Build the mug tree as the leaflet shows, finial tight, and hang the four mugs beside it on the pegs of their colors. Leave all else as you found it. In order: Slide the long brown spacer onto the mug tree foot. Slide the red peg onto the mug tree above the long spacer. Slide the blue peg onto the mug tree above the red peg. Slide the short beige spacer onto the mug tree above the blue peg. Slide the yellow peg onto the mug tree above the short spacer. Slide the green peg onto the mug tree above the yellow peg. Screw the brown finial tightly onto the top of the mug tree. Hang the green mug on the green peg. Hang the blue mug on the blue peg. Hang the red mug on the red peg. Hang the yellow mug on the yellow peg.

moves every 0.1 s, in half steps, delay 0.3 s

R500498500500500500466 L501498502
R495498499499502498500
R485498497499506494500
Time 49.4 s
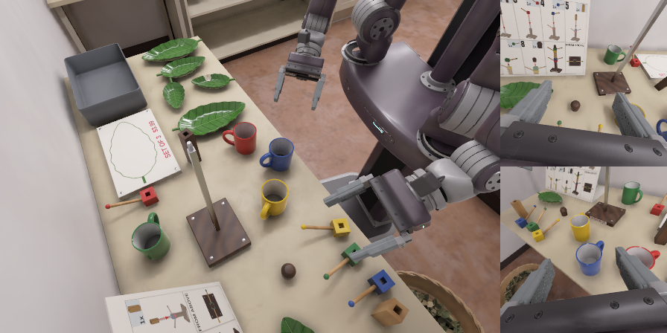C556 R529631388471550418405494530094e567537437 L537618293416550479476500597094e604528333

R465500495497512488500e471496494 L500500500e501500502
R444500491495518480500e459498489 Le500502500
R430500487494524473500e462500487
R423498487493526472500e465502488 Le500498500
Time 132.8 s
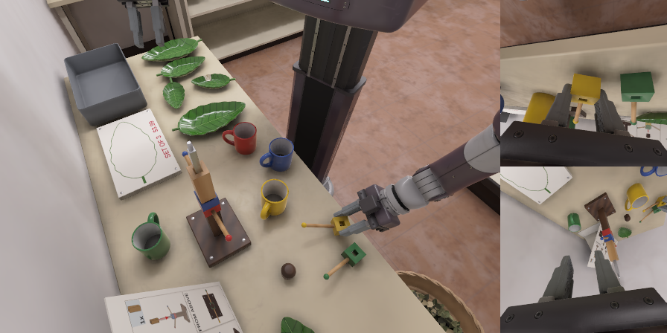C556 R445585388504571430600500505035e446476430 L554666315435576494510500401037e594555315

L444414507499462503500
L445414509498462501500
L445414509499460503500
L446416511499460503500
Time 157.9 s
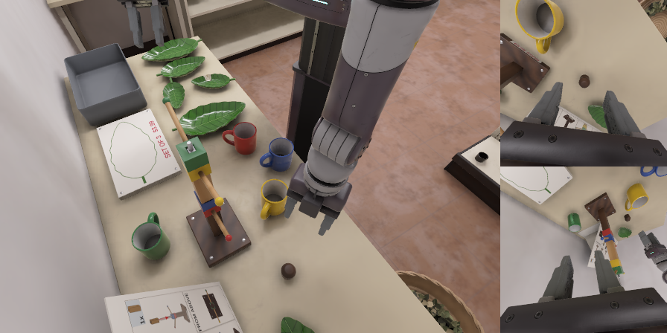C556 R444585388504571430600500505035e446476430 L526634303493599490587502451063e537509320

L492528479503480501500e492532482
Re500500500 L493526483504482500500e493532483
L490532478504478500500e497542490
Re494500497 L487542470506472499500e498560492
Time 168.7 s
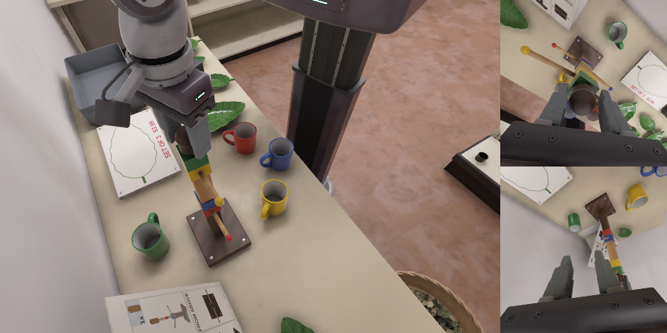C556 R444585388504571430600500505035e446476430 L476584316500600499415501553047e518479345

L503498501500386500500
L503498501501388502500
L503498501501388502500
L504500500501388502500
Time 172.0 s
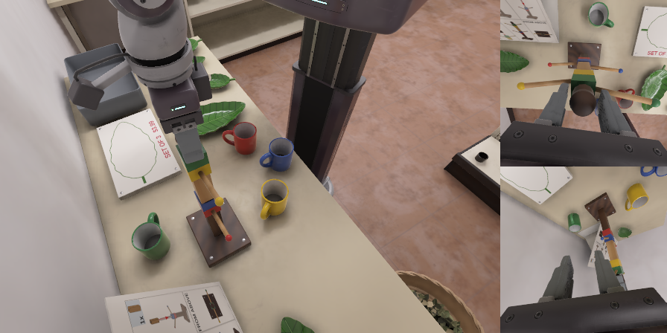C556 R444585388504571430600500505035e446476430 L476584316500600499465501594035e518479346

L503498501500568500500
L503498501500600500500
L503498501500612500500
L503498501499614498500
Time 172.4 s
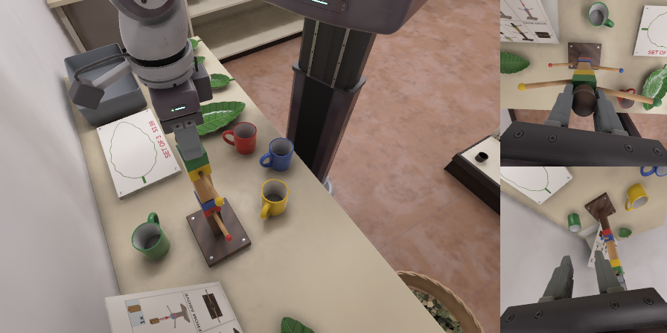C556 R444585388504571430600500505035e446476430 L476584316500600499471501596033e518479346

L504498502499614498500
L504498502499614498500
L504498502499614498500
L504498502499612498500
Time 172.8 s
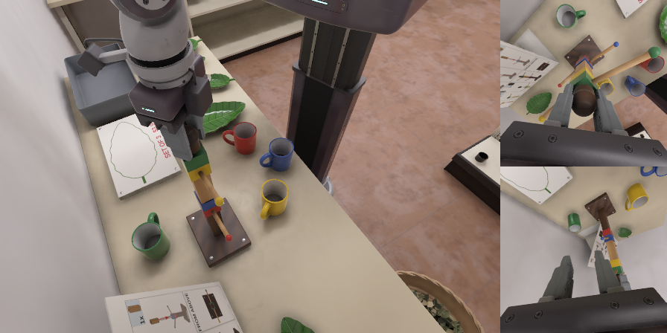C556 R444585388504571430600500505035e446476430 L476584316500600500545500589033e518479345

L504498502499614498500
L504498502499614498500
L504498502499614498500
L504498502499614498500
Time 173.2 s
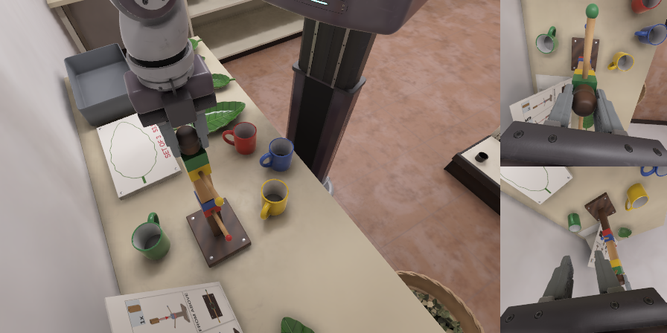C556 R444585388504571430600500505035e446476430 L476584316500600499596500528033e518479346

L504498502499614498500
L504498502498614497500
L504496502496612498500
L504496502496614498500
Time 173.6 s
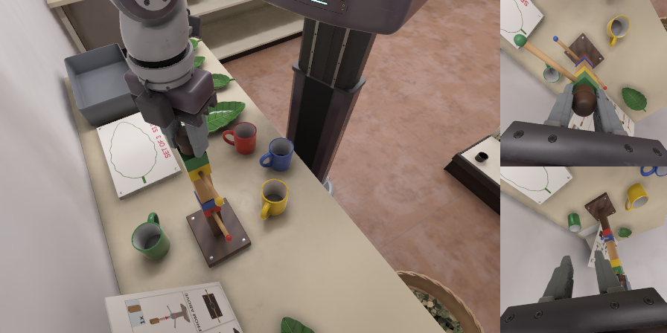C556 R444585388504571430600500505035e446476430 L476584316499600500586501449033e519479345

L505496501496614498500
L505496501496614498500
L505496501496614500500
L503496501496614500500
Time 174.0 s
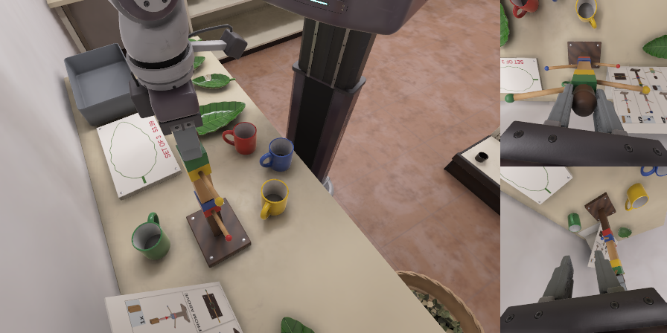C556 R444586388504571430600500505035e446476430 L476584316500600501521501402033e519480345

L503496501496614500500
L503496501497612502500
L503496501498612501500
L503496501498614501500
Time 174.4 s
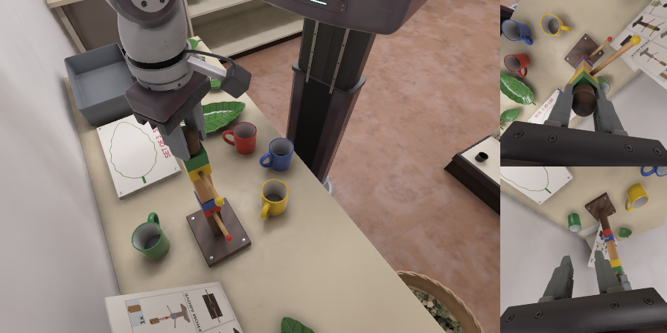C556 R444585388504571430600500505035e446475430 L476584316501600501442501418033e519480345

L503496501498614501500
L503496501498614501500
L503496501498614501500
L503496501498590501500
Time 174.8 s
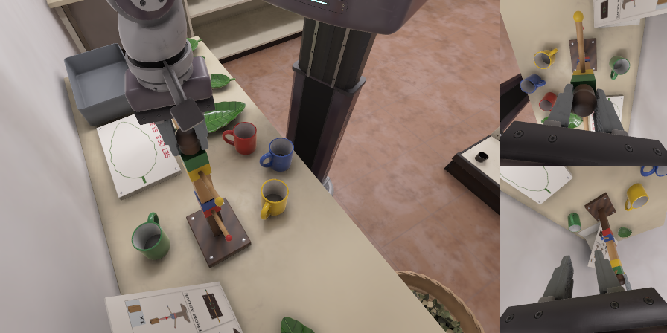C556 R444585388504571430600500505035e446476430 L476584316501600500401501486033e518480346

L503496501498544501500
L503496501500512500500
hold
Le496492498
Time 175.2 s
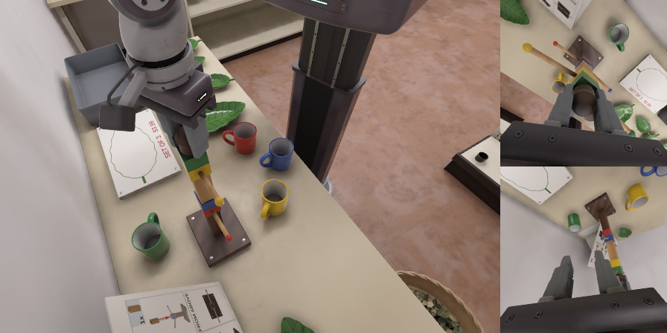C556 R444585388504571430600500505035e446476430 L476584316500600500419501558033e519480346

hold
hold
L503496501500500500514
hold
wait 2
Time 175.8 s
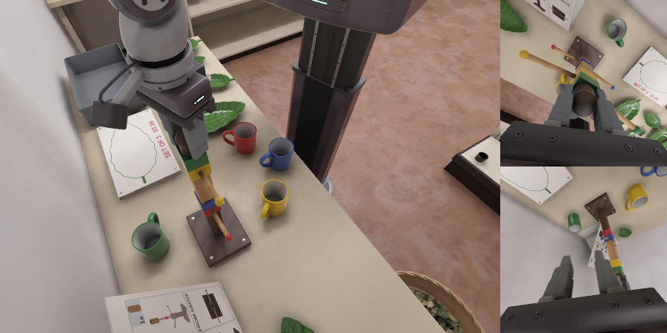C556 R444585388504571430600500505035e446476430 L476584316500600500422501563033e519480346

L503500501500476500500
L503498501501432502500
L504498502501400502500
L505498501501388502500
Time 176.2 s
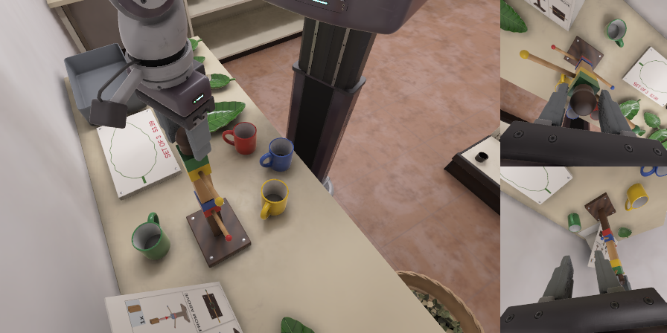C556 R444585388504571430600500505035e446476430 L476584316500600500421501562047e519480346

L503498501500386500500
L503498501500386500500
L503498501500386500500
L503498501501386502500
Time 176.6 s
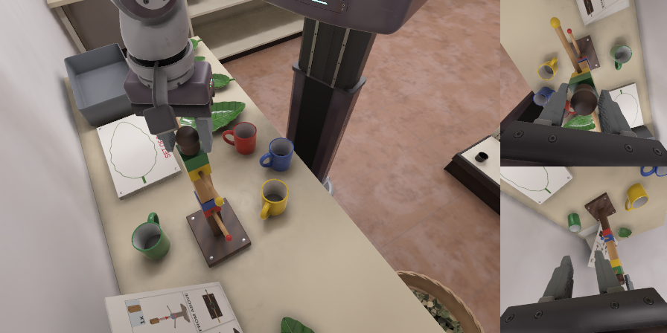C556 R444585388504571430600500505035e446476430 L476584316500600500400500496047e519480346

L503498501501388502500
L504498500501386502500
L503498501500386500500
L503498501500386500500
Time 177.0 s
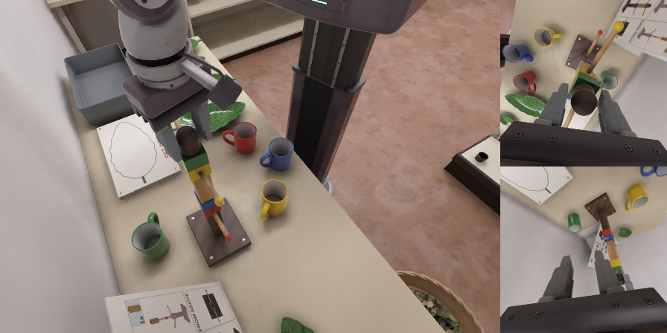C556 R444585388504571430600500505035e446476430 L476584316500600500435500424047e519480346

L503500501501386502500
L503500501501386502500
L503498501501388502500
L503498501501388502500
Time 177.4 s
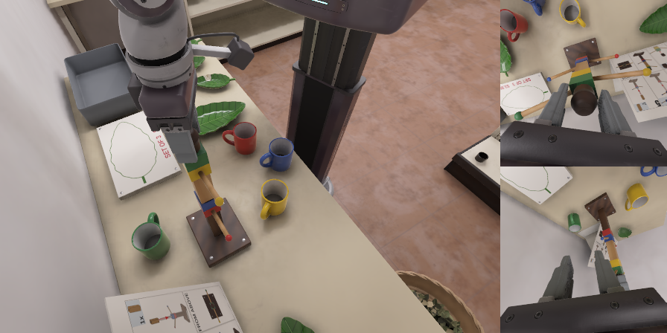C556 R444585388504571430600500505035e446476430 L476584316500600499512499401047e519480346

L503498501501388502500
L503498501501386502500
L503498501500386500500
L503498501500386500500
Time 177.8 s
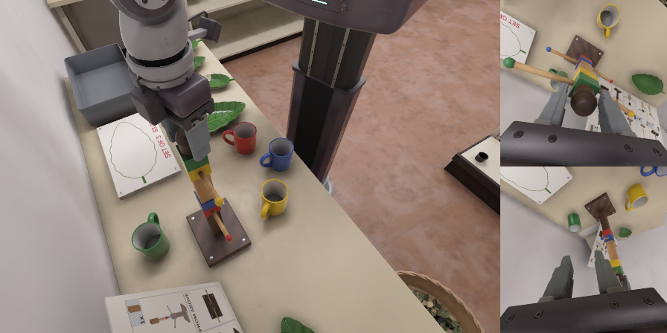C556 R444585388504571430600500505035e446476430 L476584316500600500581500441047e519480346

L503498501501386502500
L504498500501386502500
L504498500501386502500
L503498501501388502500
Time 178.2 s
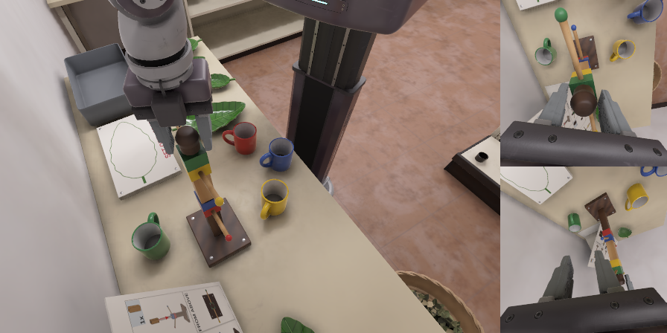C556 R444585388504571430600500505035e446476430 L476584316501600499598500519047e519480346

L503498501501388502500
L504500502500386500500
L504500502500386500500
L503498501498386501500
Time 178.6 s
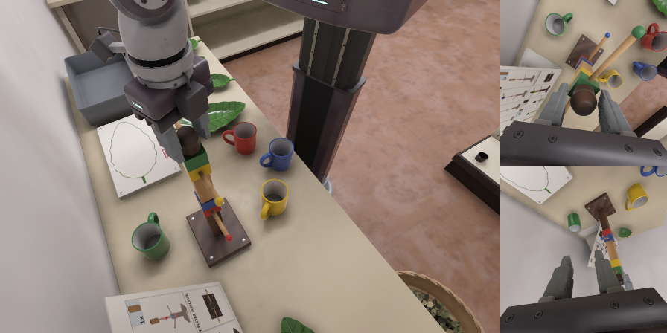C556 R444585388504571430600500505035e446476430 L476584316500600500553500585047e519480346

L503498501499410503500
L503500501501456502500
L503500501500488500500
hold
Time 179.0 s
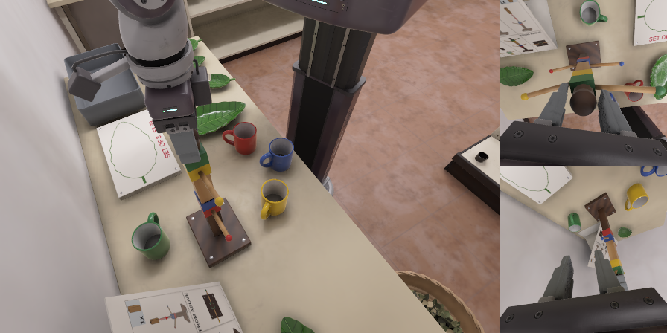C556 R444585388504571430600500505035e446476430 L476584316500600499470501595047e519480346

L503498501
hold
L504498500500500500460
L504498500500500500460
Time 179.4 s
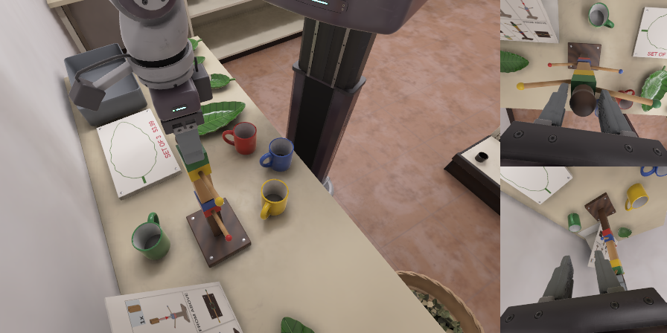C556 R444585388504571430600500505035e446476430 L476584316500600499465501594047e519480346

L503498501500500500460
L503498501500500500490
L503498501500526500490
L503498501500568500490
L503498501500600500500
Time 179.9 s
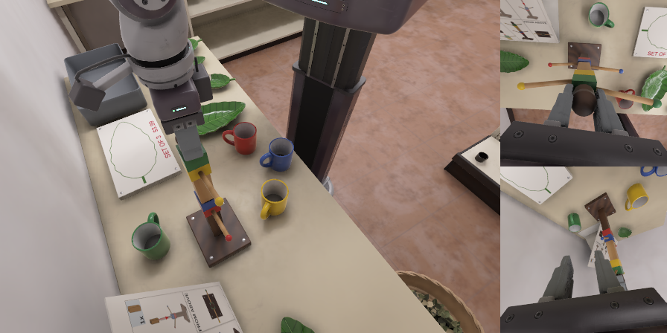C556 R444585388504571430600500505035e446476430 L476584316500600499464501593033e519480346

L503498501499612498500
L503498501499614498500
L503498501499614498500
L504498502500614500500
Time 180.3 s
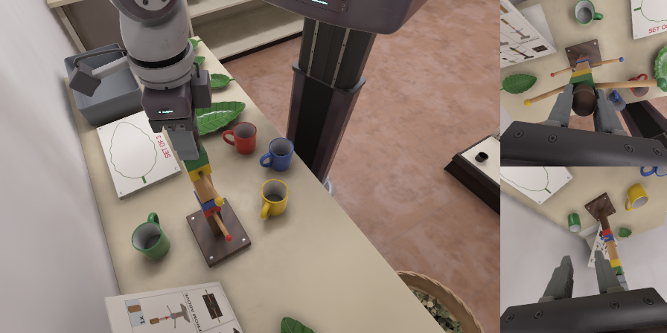C556 R444585388504571430600500505035e446476430 L476584316500600500516500599033e519480346

L504498502500614500500
L504498502499614498500
L504498502499614498500
L504498502499614498500
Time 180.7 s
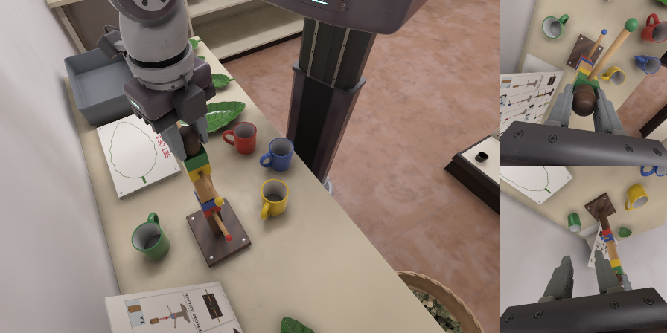C556 R444585388504571430600500505035e446476430 L476584316500600500577500564033e519481346

L504498502499612498500
L504498502499614498500
L504498502499614498500
L504498502499614498500
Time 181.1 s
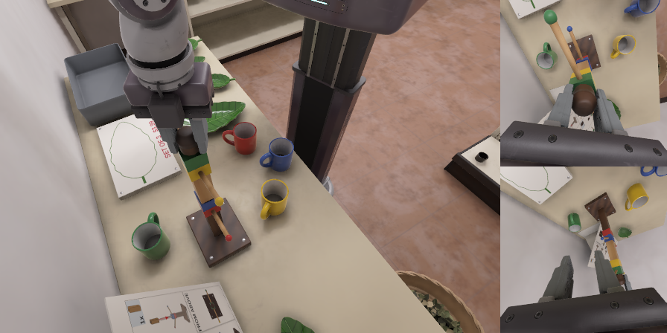C556 R444585388504571430600500505035e446476430 L476584316500600500599500487033e519480346

L504498502497614499500
L504498502497612499500
L505498501496612498500
L505498501496614498500
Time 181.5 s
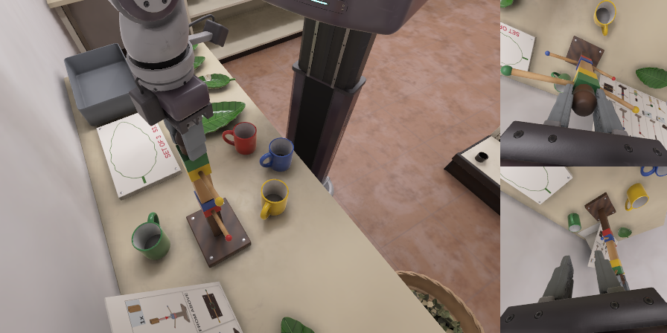C556 R444585388504571430600500505035e446476430 L476584316500600500558501418033e519481346

L505496501496614498500
Re500500500 L504496500496614500500e495494499
L504496500496614500500
L503496501497614502500
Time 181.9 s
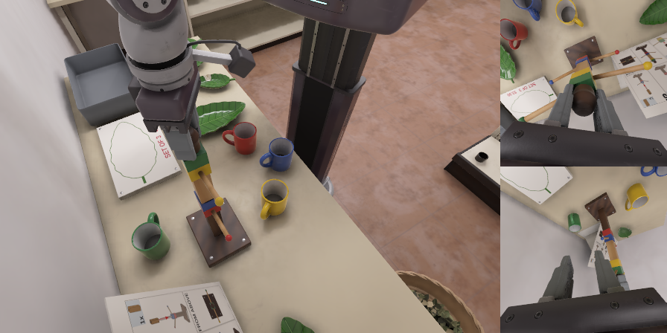C556 R444586388504571430600500505035e446476430 L476584316500600501480501402033e519481346

L503496501498612501500
L503496501498612501500
L503496501498614501500
L503496501498614501500
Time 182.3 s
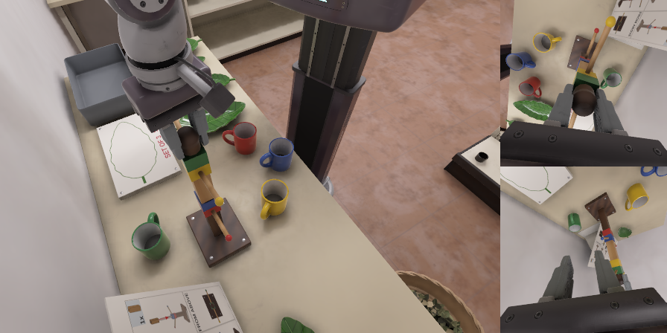C556 R444586388504571430600500505035e446476430 L476585316501600500414501448033e518480345

L503496501498612501500
L503496501498588501500
L503496501498546501500
hold
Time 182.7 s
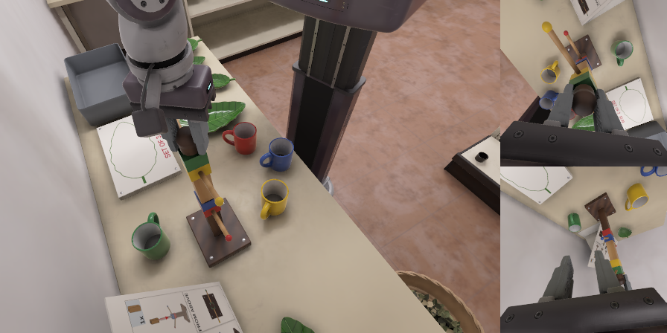C556 R444585388504571430600500505035e446476430 L476585316501600500404501527033e518480346

L503496501500502500500
hold
hold
L503496501500500500514
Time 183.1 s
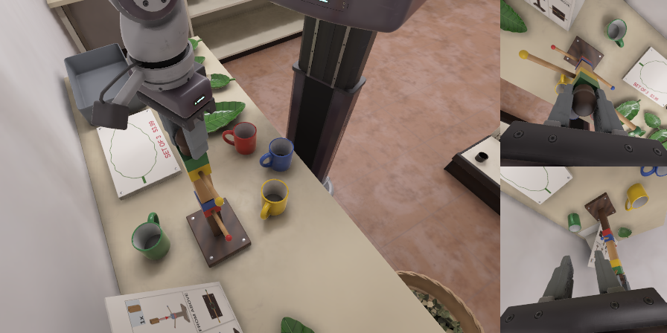C556 R444585388504571430600500505035e446476430 L476585316500600499422500563033e519480346

hold
hold
hold
L503500501500474500500
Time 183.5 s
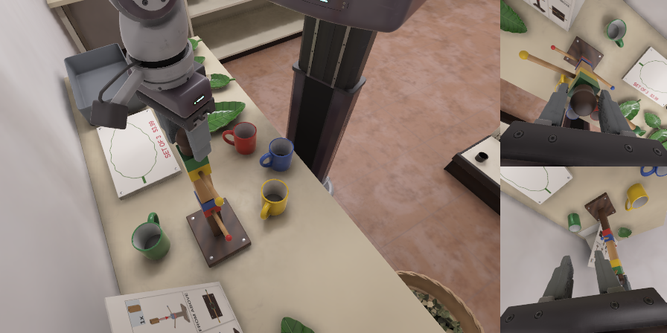C556 R444585388504571430600500505035e446476430 L476584316500600499422500563047e519480346

L503500501501432502500
L504498502501400502500
L505498501501388502500
L503498501500386500500
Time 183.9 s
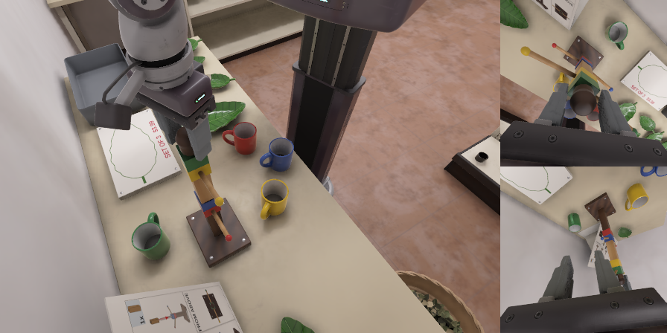C556 R444585388504571430600500505035e446476430 L476584316500600499415501552047e519480346

L503498501500386500500
L503498501501386502500
L503498501501388502500
L502498499501388502500
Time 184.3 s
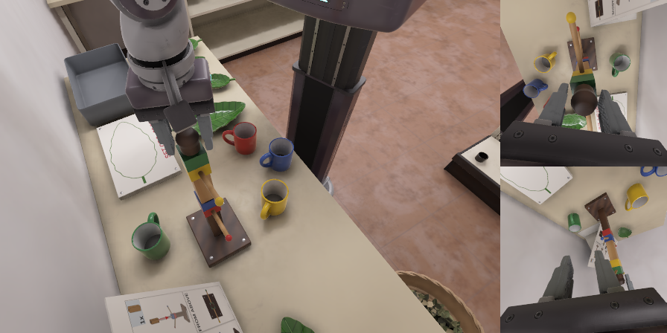C556 R444585388504571430600500505035e446476430 L476584316500600499403500475047e519480346

L503498501500386500500
L503498501500386500500
L503498501501386502500
L503498501501386502500
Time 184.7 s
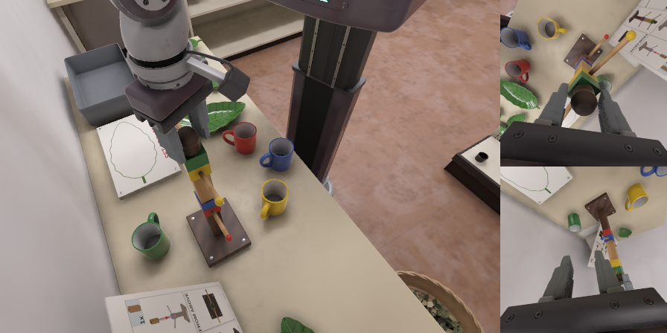C556 R444585388504571430600500505035e446476430 L476584316500600500452500412047e519480346

L504498500501386502500
L503498501501388502500
L503498501501386502500
L503498501501386502500
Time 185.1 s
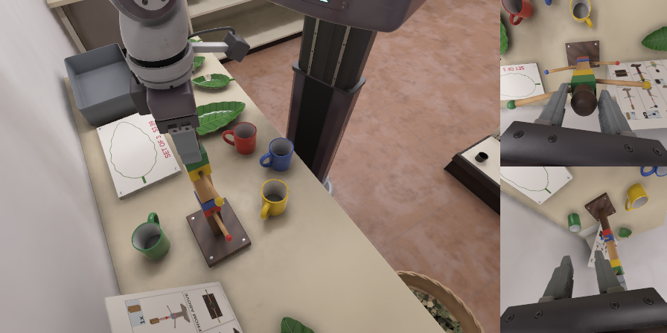C556 R444585388504571430600500505035e446476430 L476584316500600499541499409047e519480346

L503498501501386502500
L503498501501386502500
L504498502500388500500
L505498501500388500500
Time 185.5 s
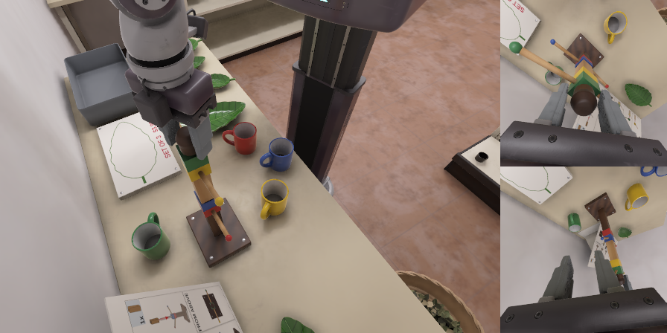C556 R444585388504571430600500505035e446476430 L476584316500600499591500459047e519480346

L503500501501386502500
L503500501501386502500
L503498501501386502500
L503498501501388502500
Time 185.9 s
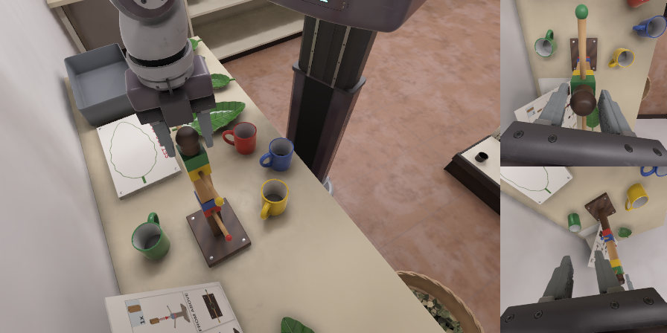C556 R444585388504571430600500505035e446476430 L476584316500600499588500548047e519480346

L503498501501386502500
L504498500500388500500
L503498501498386501500
L503498501498410501500
